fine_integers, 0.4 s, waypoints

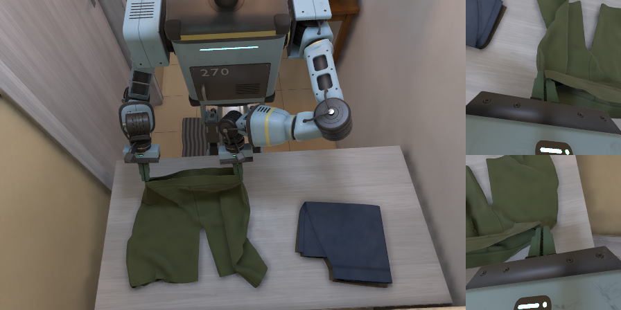R 370 -316 168, 50 -8 -86, 1 -99 10, 3. L 380 13 154, 50 8 -86, 0 -100 -9, 2. Base. Camera 814 7 1153, -46 -1 -89, 4 100 -3
36982,-31574,16775,29395,485,7960,279,37990,1346,15351,-29429,317,-7978,203,0,0,0

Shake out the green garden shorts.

37004,-31557,16804,29395,482,7965,427,37983,1353,15364,-29427,332,-8008,0,-3894,0,0
